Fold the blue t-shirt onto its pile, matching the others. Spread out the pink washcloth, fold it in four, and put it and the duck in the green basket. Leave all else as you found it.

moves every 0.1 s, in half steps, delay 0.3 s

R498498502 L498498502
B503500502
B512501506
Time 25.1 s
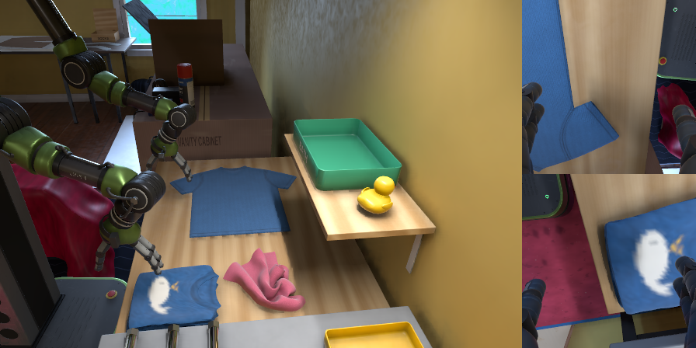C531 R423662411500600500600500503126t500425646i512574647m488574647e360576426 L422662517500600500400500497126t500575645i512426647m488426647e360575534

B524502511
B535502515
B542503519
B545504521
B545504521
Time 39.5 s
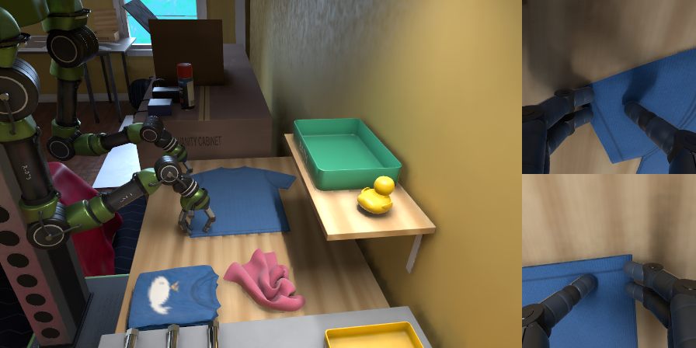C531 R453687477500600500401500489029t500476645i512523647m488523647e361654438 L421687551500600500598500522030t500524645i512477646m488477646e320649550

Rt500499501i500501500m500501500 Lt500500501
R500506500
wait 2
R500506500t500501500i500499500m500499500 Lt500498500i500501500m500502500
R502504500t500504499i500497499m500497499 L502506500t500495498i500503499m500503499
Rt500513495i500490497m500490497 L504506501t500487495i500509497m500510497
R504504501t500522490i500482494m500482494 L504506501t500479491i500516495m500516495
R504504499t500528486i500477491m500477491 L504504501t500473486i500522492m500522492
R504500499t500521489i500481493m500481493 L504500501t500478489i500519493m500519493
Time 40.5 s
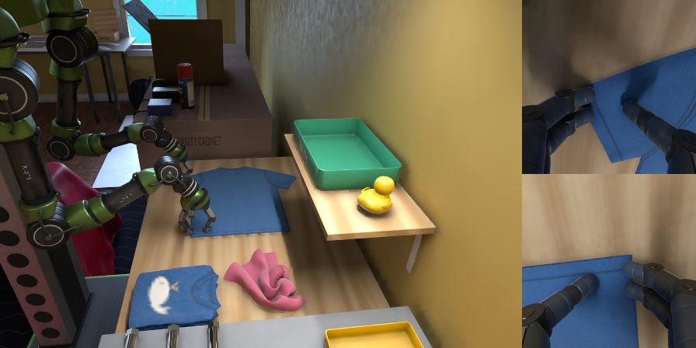C531 R453687477500600500401500489026t500478645i512522646m488522646e361654438 L421687551500600500598500522026t500521645i512478646m488479646e320649550

R502498498t500513495 L504498501t500487494
R502498500t500512495i500488496m500489496 Lt500492498i500511496m500509497
R504500501m500488496 L502500500t500494499i500510497m500507498
R504500501t500513494i500486495m500487495 L504500503t500493498i500511496m500508497
R504500501t500514493i500486494m500486494 Lm500509497
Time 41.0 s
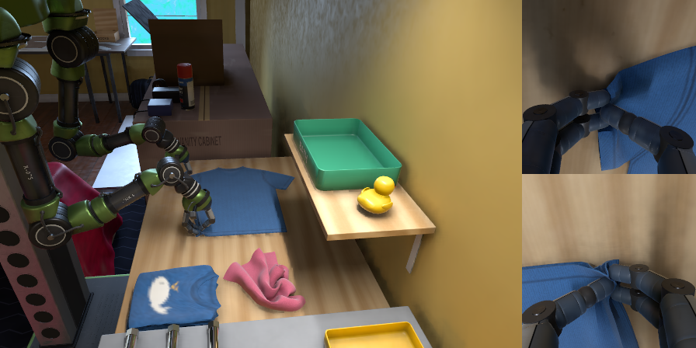C531 R454687477500600500401500489000t500496638i512508642m488508642e362654438 L423687551500600500598500522000t500500636i512492642m488495641e321650550

R504500501t500516492i500484493m500485493 L504500501t500490496i500513494m500510496
R504500501t500517490i500483492m500484492 L504500501t500490495i500514494m500511495
Rt500517490m500483492 L504500501t500487493i500517492m500513494
R504500501t500518490 L504500501t500485491i500519491m500515492
L504500501m500516493
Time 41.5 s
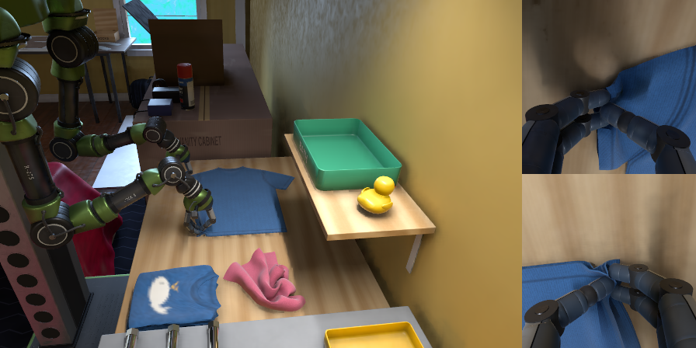C531 R455687477500600500401500489000t500497640i512508644m488508643e363654439 L424687551500600500598500522000t500500638i512492644m488495643e322650550

Ri500482491 Lm500516492
R500500498t500518489i500481491m500482491 Lt500484491i500519490
Lt500484490
Li500519490
R500500500 Lt500484490i500520490m500516492
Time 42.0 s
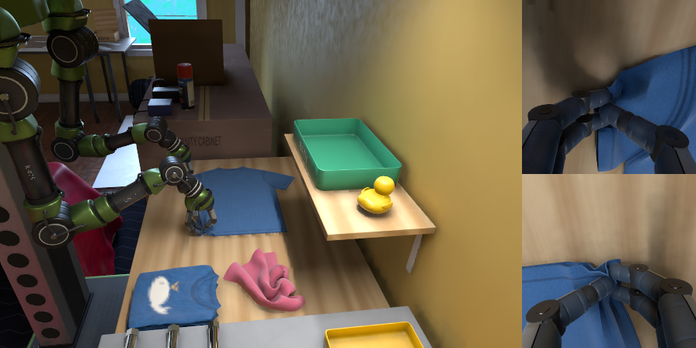C531 R456687478500600500401500489000t500497640i512508644m488507644e364654439 L425687552500600500598500522000t500500639i512493645m488496643e323651550

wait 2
R500494500500500502500 L504486501500500502500t500483489m500517491
R502490500499500504500 L510470501499500506500i500520489
R506486501499500506500 L518460503499500508500
R506486501499500508500t500519489 L522456503499500508500
R506484501499500508500 L524456503499500508500
R506484501499500508500 L526458502499500508500
R508484501499500508500i500480490 L530460502499500508500
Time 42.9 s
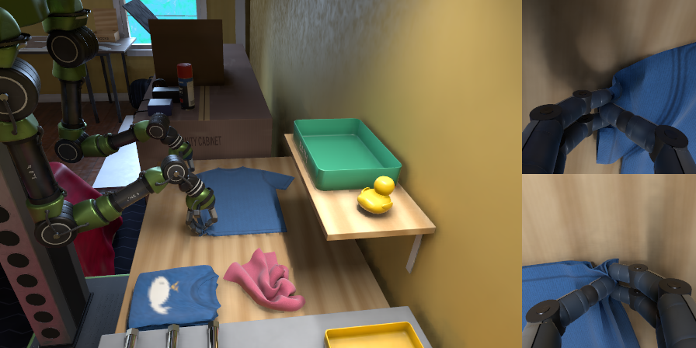C531 R457686478498600499401498489000t500497640i512508644m488507644e366654440 L426683552497600500597503522000t500500639i512494645m488497644e328652549

R510484501499500508500t500519488m500481491 L534462505499500508500
R510486501499500510500 L536464505499500508500
R510488501499500510500 L538466505499500508500
R512488502499500508500 L540470504499500508500
R512490500499500506500 L540474504499500508500
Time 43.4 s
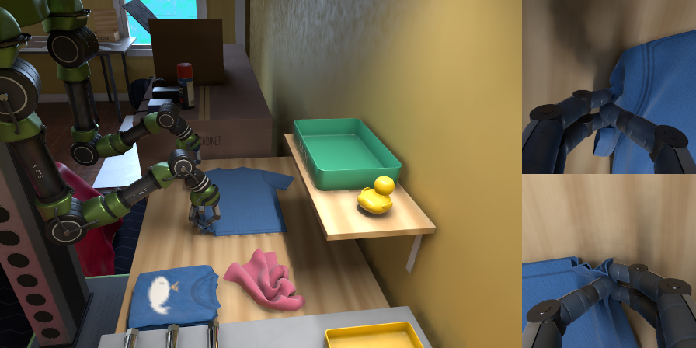C531 R458683478491600499401491489000t500497640i512508645m488507644e372654443 L433674553491600499597509522000t500500639i512494645m488497644e342654549

R506492499499500504500 L528482504
R502496500 L512490502
hold
hold
hold
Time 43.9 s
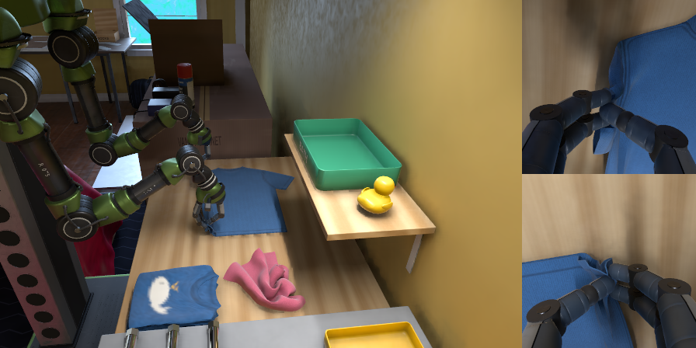C531 R461681478485599498402485489000t500497640i512508645m488507644e377653445 L441668554485599498596515522000t500500639i512494645m488497644e358654549

hold
hold
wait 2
R506494501499500504500 L516492502501496504500
R514492502499500506500 L536486505501494506500
R520490503499500508500 L552484505501492508500
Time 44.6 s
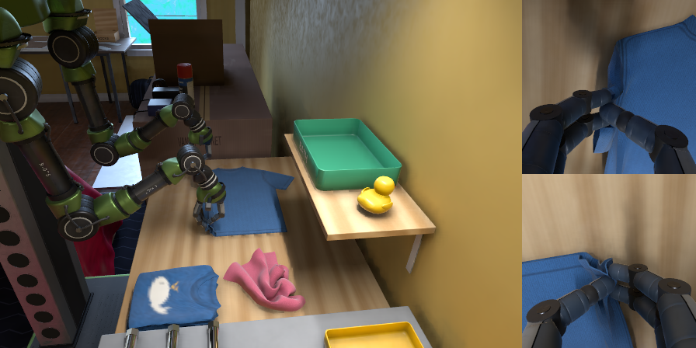C531 R461681478485599498402485489000t500497640i512508645m488507644e378653445 L442668554485599498596515522000t500500639i512494645m488497644e358654549

R522492501499500510500 L555486508501490508500
R520494501499500510500 L553490508501490508500
R516494502499500510500 L553494508501490508500
R516496502499500508500 L552500505501490508500
R516498502499500508500 L553504508503490508500
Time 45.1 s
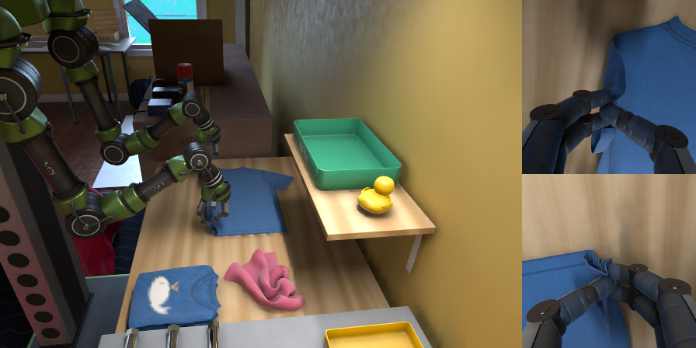C531 R464679479481598497402481489000t500497640i512508645m488507644e383652447 L449666555480598498594519527000t500500639i512494645m488497644e369652549

R518502503499500508500 L551510507503490508500
R516502502499500508500 L551514507501490508500
R516504502499500508500 L550518505501494508500
R514504502499500508500 L548522507501496508500
R514506502499500508500 L544526506499500508500
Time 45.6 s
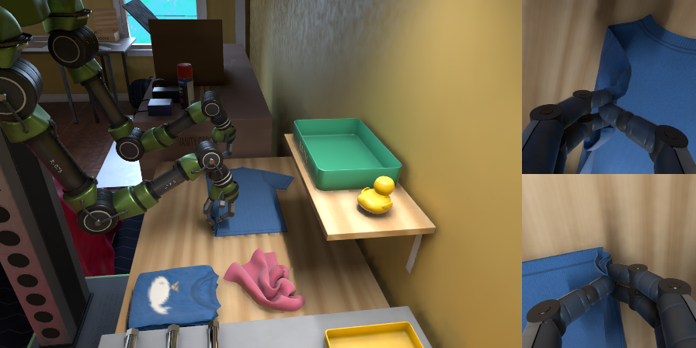C531 R468679479474596496404474490000t500497640i512508645m488507644e390650450 L461666557473596497590526534000t500500639i512494645m488497644e384648550

R512506502499500508500 L540530506499500508500
R512508500499500508500 L538534505499500506500
R512510502499500508500 L534538505499500506500
R510512501499500510500 L532540505499500506500
R508512501499500508500 L528538504499500508500
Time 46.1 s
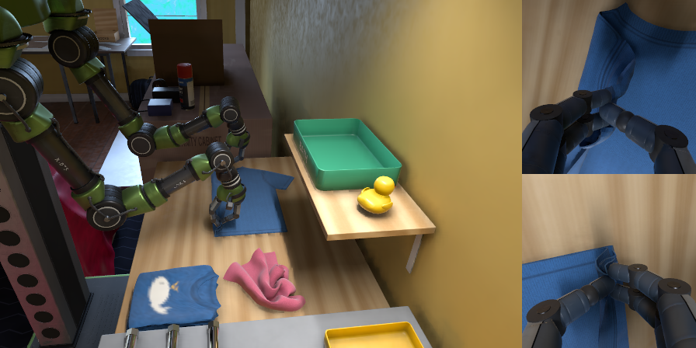C531 R472680480467594495406467490000t500497640i512508645m488507644e396648452 L472672558466594496587533536000t500500639i512494645m488497643e394643551

L516526500
R500502500500500502500
L498502498
hold
hold
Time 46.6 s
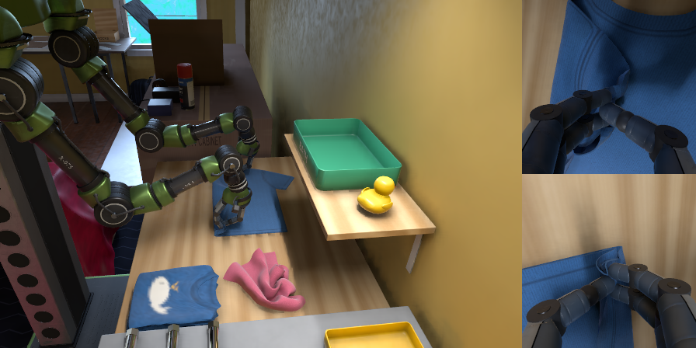C531 R474683480461592494408461490000t500497640i512508645m488507644e400646453 L479680559461592495585538536000t500499639i512494645m488497643e401639551

hold
hold
hold
hold
R496502499500500498500 L498504500500500498500
R492506499501500496500 L498510500501500496500
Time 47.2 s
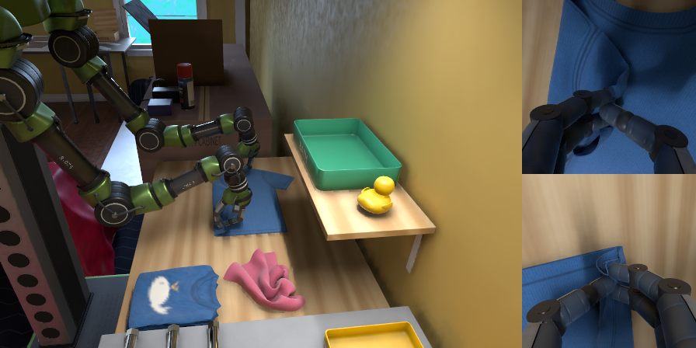C531 R474683480461592494409461490000t500497640i512508645m488507644e401646453 L479681559461592495585538536000t500499639i512494645m488497643e401639551

R490510499501500494500 L496516499501500494500
R488510498501500494500 L496516499501500494500
R490510499501500494500 L496516499501500494500
R490508499501500494500 L496514499501500494500
L496510499
hold
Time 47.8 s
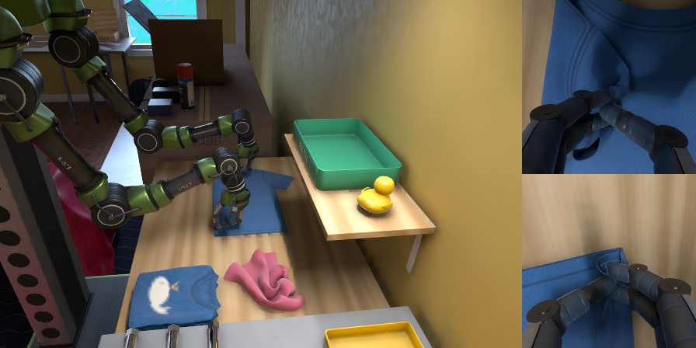C531 R473685480464593494407463490000t500497640i512508645m488507644e398647452 L479683559463593496586536536000t500499639i512494645m488497643e399640551

R498500498 L498500500500500498500
hold
hold
R500498500501500492500 L500498500501502492500
R502496500502500484500t500517490i500482491m500483492 L502496500502502484500t500489494i500514492m500511494
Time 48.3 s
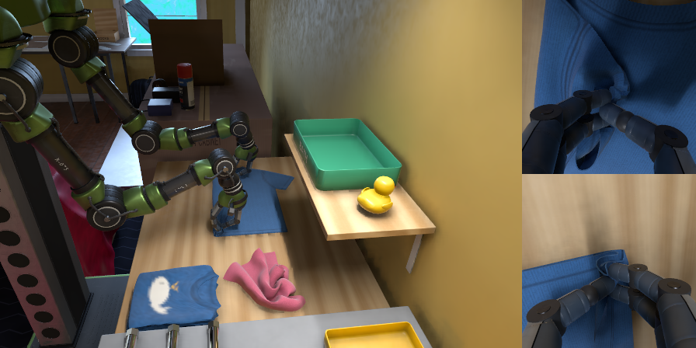C531 R472686480466594495407466490000t500497640i512508645m488507644e396648451 L479685559466594496587533537000t500499639i512494645m488497643e397641551

R502496500503500478500t500511494i500487494m500488494 L502496500503504480500t500502502i500504498m500500499
R502496500503500478500t500498501i500498499m500500499 L502494500501504478500t500514506i500494502m500490503
R502496500503500478500t500488505i500506502m500507502 L504494501501504478500t500517506i500491502m500488503
R504496501503500478500t500486505i500508502m500509502 L504496501501504478500m500491502
R506496501503500476500t500484505i500510502m500511503 L506498501503504476500t500510502i500492501m500492501
